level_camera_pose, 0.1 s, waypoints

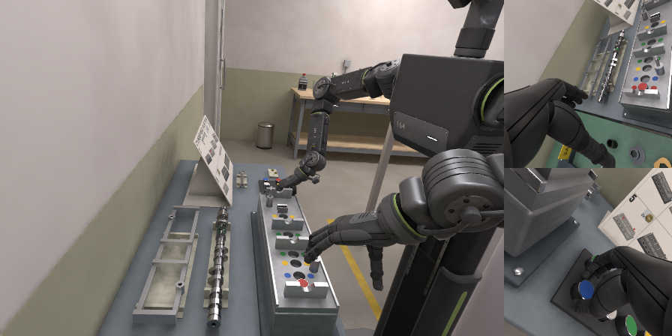R 181 575 1023, 0 100 0, -100 0 -4, 31, tips 12 17 105, 20 61 105, 6 61 106, -8 34 56, -18 33 49. L 168 302 348, 0 100 0, 79 0 -61, 81, tips 13 10 103, 18 -89 104, 3 -90 105, -11 -90 102, -24 -88 86. Base. Camera 1454, 3 40 92, 100 -8 0
R545644506500600500400500496031t500500500i500500500m500500500r500500500l500500500 L542576337500600500579500439081t500500500i500500500m500500500r500500500l500500500 B500500500

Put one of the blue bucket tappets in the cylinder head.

R545644506501600500400501496020t500505500i500496500m500495500l500501499 L542576337500600500580500439081
